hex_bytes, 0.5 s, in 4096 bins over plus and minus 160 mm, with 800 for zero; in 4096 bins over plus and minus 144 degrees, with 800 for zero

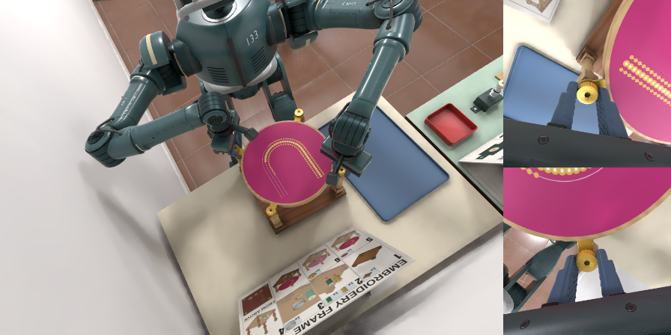R -198 780 396, 0 100 0, -19 0 -98, 24. L 96 780 306, 0 100 0, -75 0 66, 25. Base. Camera 982, -17 91 38, 98 18 0

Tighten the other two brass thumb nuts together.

8008008008008008F5D5780C8018037FE8008FBD35800800800
